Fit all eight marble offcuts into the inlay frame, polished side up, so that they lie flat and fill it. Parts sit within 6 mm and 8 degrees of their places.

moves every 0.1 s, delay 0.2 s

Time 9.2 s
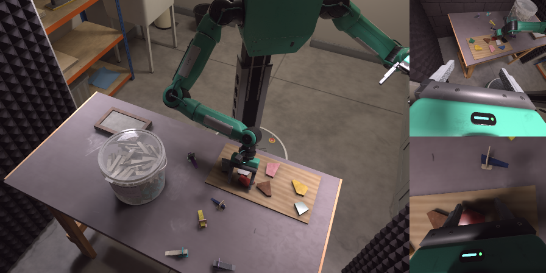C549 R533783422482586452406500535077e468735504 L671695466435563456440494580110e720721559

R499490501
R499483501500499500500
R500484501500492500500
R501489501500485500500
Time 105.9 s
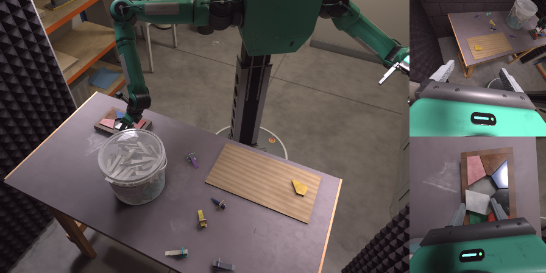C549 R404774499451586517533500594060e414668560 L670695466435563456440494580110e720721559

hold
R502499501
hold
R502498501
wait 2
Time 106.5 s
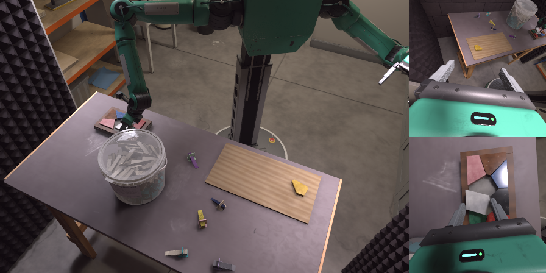C549 R404774499451586517533500594060e414668560 L670695466435563456440494580110e720721559

R500499501
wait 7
R500499501
R499501502500500501500
R499503503
R500504502
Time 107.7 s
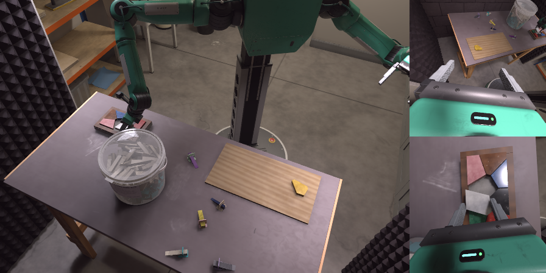C549 R404775499451586517533500594060e414668559 L670695466435563456440494580110e720721559

R502504502
R503503502
R503503501
R502503501
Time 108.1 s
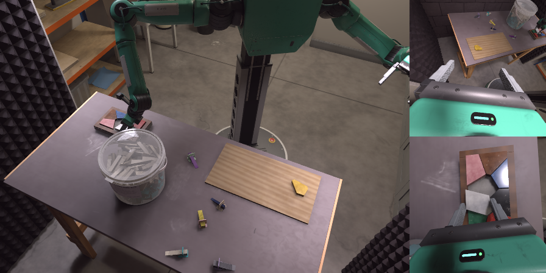C549 R404777500451585517533500594060e414669558 L670695466435563456440494580110e720721559

R501502501
hold
hold
hold
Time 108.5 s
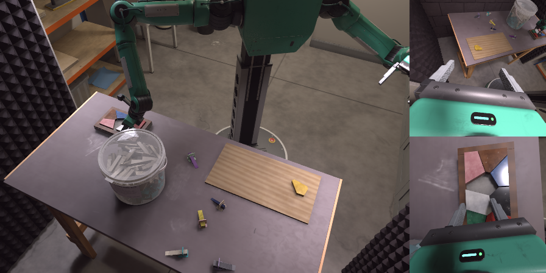C549 R405778500450585517533500594060e414669557 L670695466435563456440494580110e720721559

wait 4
R501499501499500500510
R501499501499500500505
hold
R500499501
hold
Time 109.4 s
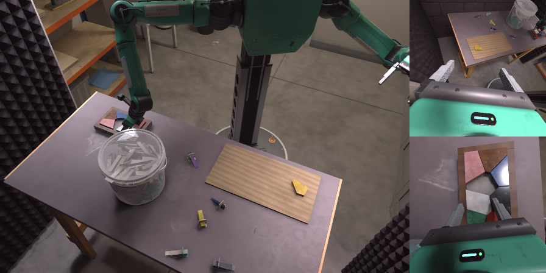C549 R405778500451585517533501594065e414669557 L670695466435563456440494580110e720721559

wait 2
R500498501
R501490501500499501500
R504481500500496501500
R514479495500490500500
R526482490500483500500
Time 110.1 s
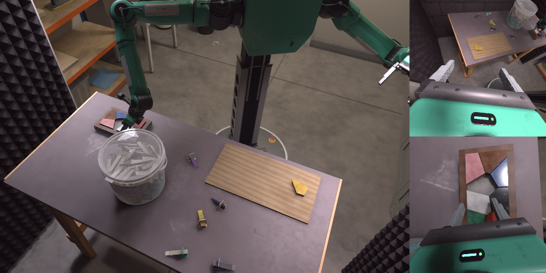C549 R405774499450585515531501595065e414668560 L670695466435563456440494580110e720721559

R539488485500477500500
R547492482500474500530
R550495481500473500500
R550497481500472500500
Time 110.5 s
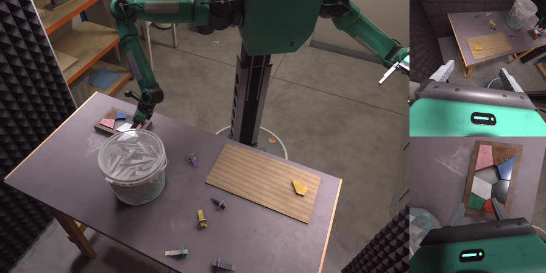C549 R420769493447585499500501600069e414667560 L671695466435563456440494580110e720721559

R549499482500472500500
R550499481499472500500
R550499481499473500500
R549499481500473500500
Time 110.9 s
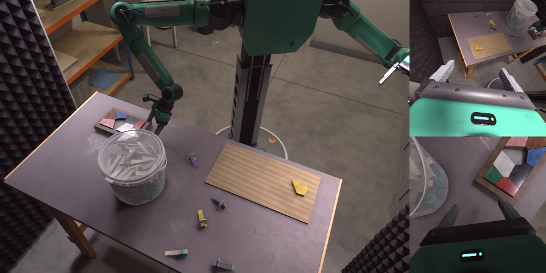C549 R442768484452585478459501591095e415671553 L670695466435563456440494580110e720721559

R550499480500472500500
R550499481499472500500
R550500481499472500500
R549500481499472500500
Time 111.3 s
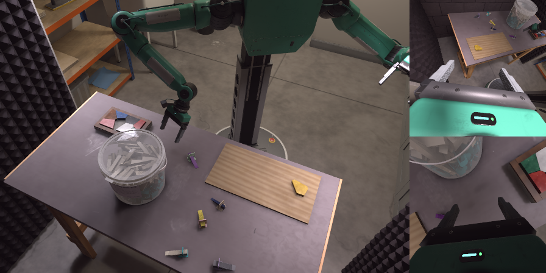C549 R464768475464584460426500567095e416676543 L671695466435563456440494580110e720721559

R550499480499472499500e508509474
R550499481500472499500
R550498480499472500500
R550499481499472500500
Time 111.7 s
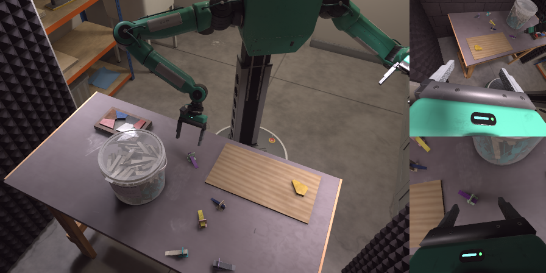C549 R485768466484584449405500531095e420681533 L671695466435563456440494580110e720721559

R549499481499473499500
R549499481500472499500
R550499481500472499500
R550499481499472499500e519504468
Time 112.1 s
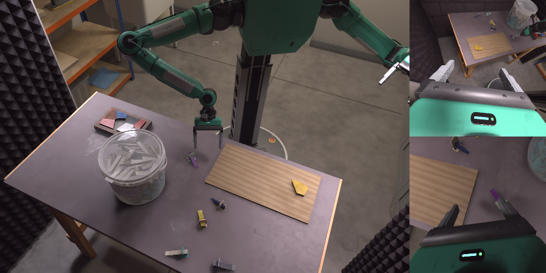C549 R506768458506584446401500490095e425685521 L671695466435563456440494580110e720721559

R550499481499472499500e520501467
R549498481499473499500e523500466
R549499481499473499500e526497464
R549499481499472500500
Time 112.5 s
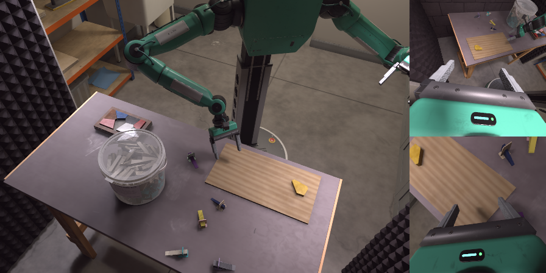C549 R528768449528584453413500450095e434686507 L671695466435563456440494580110e720721559

R549499481500472500500
R549499481500472499500
R549498481500472499500
R549498481499472499500
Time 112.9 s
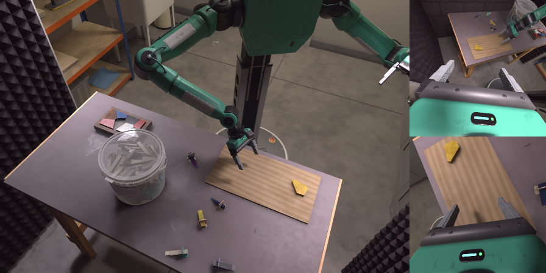C549 R550768440545584468441501419095e448683491 L671695466435563456440494580110e720721559

R549498481499473499500
R548499481499473500500
R547500482499473499500
R544501484499474499500
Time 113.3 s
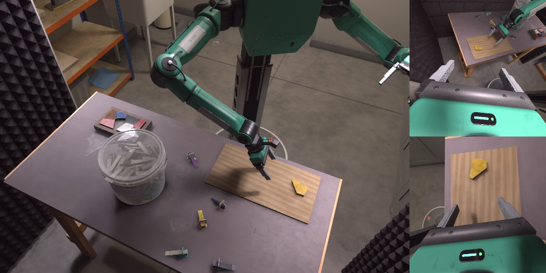C549 R571768431554584488478500402095e468682478 L671695466435563456440494580110e720721559

R539502486500477499500
R535503487500480499500
R530505489499483499500
R523506492499486499500
